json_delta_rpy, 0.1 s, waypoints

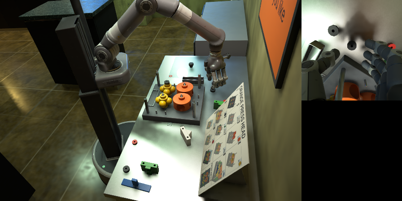R 651 -158 78, -1 0 -100, 22 -98 0, 58, tips 0 -42 176, 30 39 178, 0 40 179, -30 39 178. Base. Camera 252 -1197 863, 1 78 -63, 98 -12 -14

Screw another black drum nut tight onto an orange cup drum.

{"arm": {"position": {"x": -0.4, "y": -0.5, "z": -13.6}, "rotation": {"roll": 0.0, "pitch": -0.4, "yaw": -1.4}, "thumb": {"thumb_x": 0.0, "thumb_y": -0.3, "thumb_z": 0.0}, "index": {"index_x": 0.0, "index_y": -0.1, "index_z": 0.2}, "middle": {"middle_x": 0.0, "middle_y": 0.4, "middle_z": -0.1}, "ring": {"ring_x": 0.0, "ring_y": 0.3, "ring_z": 0.1}}, "base": {"forward": 0.1, "left": 0.0, "turn_left": 0.0}}
